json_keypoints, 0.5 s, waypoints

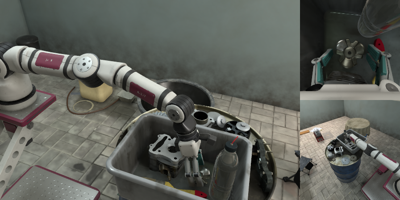R 217 -828 892, -10 -36 -93, -99 -7 13, 93. Camera -371 -897 1612, 74 31 -59, 39 -92 0
{"arm": {"points": [228.8, -784.8, 1003.6, 273.2, -824.1, 884.9, 161.2, -832.4, 899.8]}}

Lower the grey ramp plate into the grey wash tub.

{"arm": {"points": [231.0, -784.1, 1022.3, 274.8, -823.6, 903.8, 164.1, -831.8, 918.5]}}
